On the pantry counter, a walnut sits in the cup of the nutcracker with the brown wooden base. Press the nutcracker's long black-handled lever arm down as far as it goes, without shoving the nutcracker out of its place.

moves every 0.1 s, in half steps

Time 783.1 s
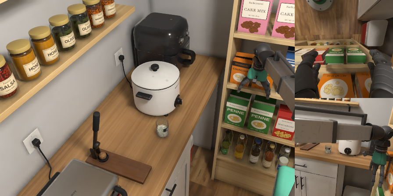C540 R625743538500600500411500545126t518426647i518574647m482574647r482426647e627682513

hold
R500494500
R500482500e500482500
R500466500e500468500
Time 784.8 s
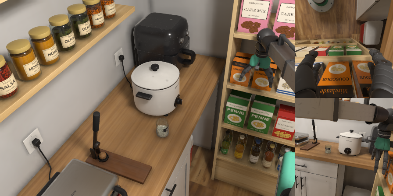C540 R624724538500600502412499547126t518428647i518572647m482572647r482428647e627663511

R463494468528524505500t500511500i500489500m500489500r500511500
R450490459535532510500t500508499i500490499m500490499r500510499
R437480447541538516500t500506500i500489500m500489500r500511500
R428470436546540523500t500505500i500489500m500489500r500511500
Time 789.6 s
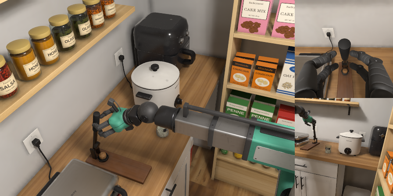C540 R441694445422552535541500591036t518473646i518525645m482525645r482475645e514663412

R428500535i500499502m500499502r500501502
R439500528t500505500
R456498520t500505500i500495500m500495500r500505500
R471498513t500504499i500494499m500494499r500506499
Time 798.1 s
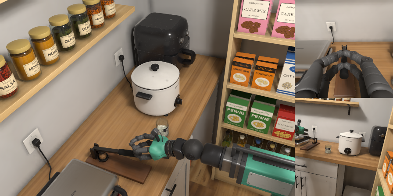C540 R475713430414532540542500591000t518492646i518505646m482506647r482494646e550693395

hold
R500498500
R500500500500500500500
hold
R500500500
Rr500504498
Rm500495498
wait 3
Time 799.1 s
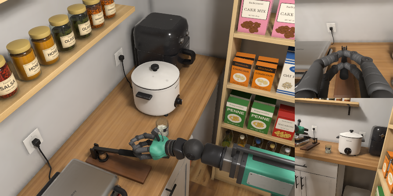C540 R475712430414532540542500591000t518492646i518505646m482506647r482494646e550693395

R500510500498500496500
R502520498495500489500
R502534498492500483500m500496498
R502546500490500477500
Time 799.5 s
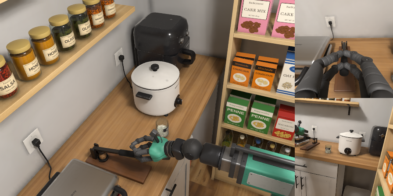C540 R475718430417541538542500591000t518492646i518505646m482506647r482494646e549693396

R500552502489500475500r500504498
R498550502489500475500m500496498
R498544502490500477500
R496534502492500481500
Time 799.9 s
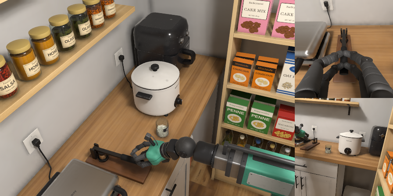C540 R475728430426558534542500591000t518492646i518505646m482506646r482493646e544693398

R496522502493500487500
R498514502497500492500
R500510502499500494500
R498508502498500496500
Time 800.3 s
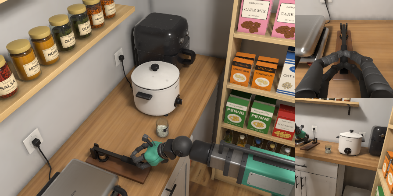C540 R475731430429562533542500591000t518492646i518505646m482506646r482493646e541693399

R500508502498500496500
R500510502498500496500
hold
hold
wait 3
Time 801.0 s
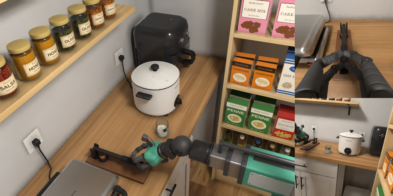C540 R475731430429563533542500591000t518492646i518505646m482507646r482493645e540693400

R500510500498500496500
Rm500495499r500505499
hold
hold
hold
Rr500506499
hold
Rt500502499
Rm500494499
hold
hold
hold
R500512502
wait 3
Rt500503499
hold
hold
R500508500
R500496500e498484500
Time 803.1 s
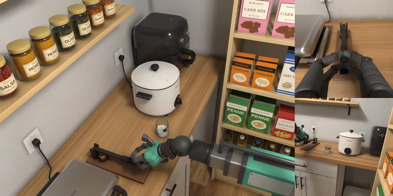C540 R475731430429563533542500591000t518492646i518505646m482507646r482493646e540693400

R500476500e498468502
R498454502e500456500
R500440500500500500500e502454498
R500444500e504454498
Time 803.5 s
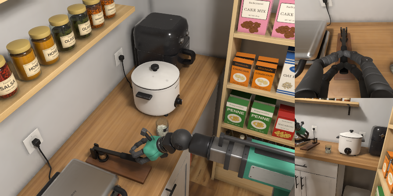C540 R475722430430563532542500591000t518492646i518505646m482506647r482494646e541685400

R500448500e502456500
R500450500e500456500
R500458500e496456502
R500474500e494468503
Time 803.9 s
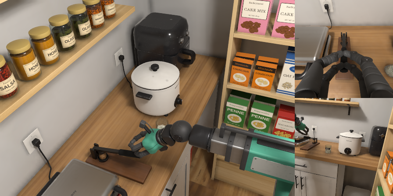C540 R475713430430564532542500591000t518492646i518505646m482506647r482494646e540674400

hold
Rr500505498
Rm500495498
hold
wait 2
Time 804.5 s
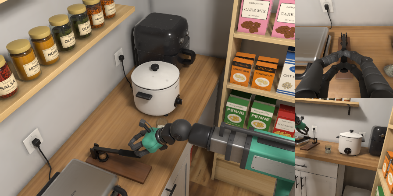C540 R475713430431565532542500591000t518492646i518505646m482506647r482494646e540673400

hold
Rm500496498
Rr500504498
hold
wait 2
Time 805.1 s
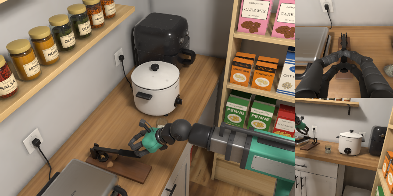C540 R475713430431565532542500591000t518492646i518505646m482506647r482494646e540673400

R500504500m500496498
R500514500e498514500
R498530500e498528500
R498544500e498540502
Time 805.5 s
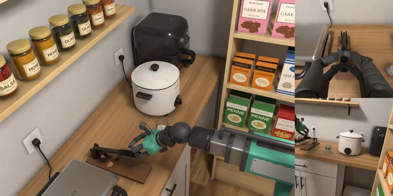C540 R475717430431565532542500591000t518492646i518505646m482506646r482494646e540676400

R500554500e496544504
R500560500e494544503
R500556502e496544504
R500552502e498544502
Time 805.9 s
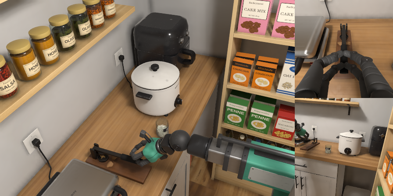C540 R475728430432566531542500591000t518492646i518505646m482506646r482493646e539686400

R500550500e498544500
R498550500e498544500
R498548502e500544500
R500540502e502544500
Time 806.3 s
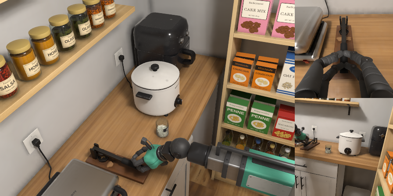C540 R475738430431566532542500591000t518492646i518505646m482506646r482493646e539696400

R500526500e504532498
R500510500
hold
hold
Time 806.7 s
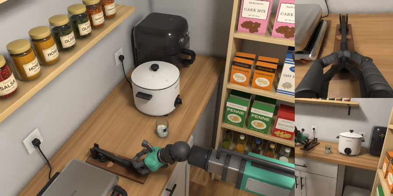C540 R475740430431565532542500591000t518492646i518505646m482506646r482493646e540700400

hold
R498510502497500494500t500502499
R498518502495500489500
R498518502495500489500
R498512500497500492500
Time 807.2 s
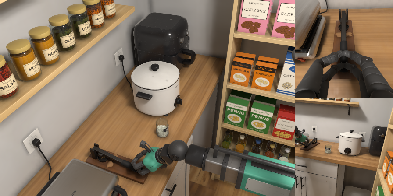C540 R474743430434569530542500591000t518492646i518505646m482506646r482493646e538700401

R498510502499500494500
R500508502499500494500
R500508500498500496500
R500506500498500496500
